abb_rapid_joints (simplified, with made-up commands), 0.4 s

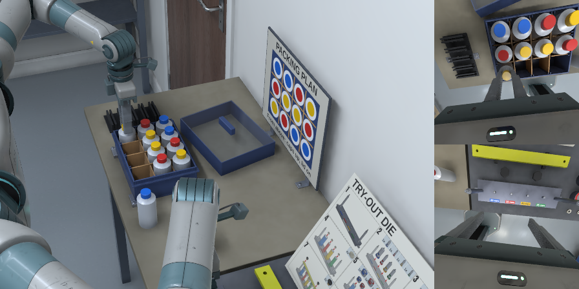R joints 113 66 -107 136 99 -86 69, 417 -314 216, 0 0 -100, 0 -100 0, 128. L joints 85 76 -93 134 -97 85 -119, 411 382 114, 0 0 -100, 5 -100 0, 25. Torso joints 767. Base. Camera 210 -1056 1228, 24 73 -64, 95 -30 1
T_ROB_R: MoveAbsJ [112.6,65.7,-106.5,136.2,99.3,-86.3,68.9], v10, fine, tool0;
T_ROB_R: g_MoveTo 128.0;
T_ROB_L: MoveAbsJ [84.7,76.3,-93.2,133.7,-96.7,84.8,-119.5], v10, fine, tool0;
T_ROB_L: g_MoveTo 24.6;
Set_torso [766.9];
Set_base [0.0,0.0,0.0];

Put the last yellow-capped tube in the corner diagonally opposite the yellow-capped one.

T_ROB_L: MoveAbsJ [84.5,76.3,-93.4,133.8,-97.0,84.6,-119.4], v10, fine, tool0;
T_ROB_L: g_MoveTo 20.9;
Set_base [0.0,0.1,0.0];
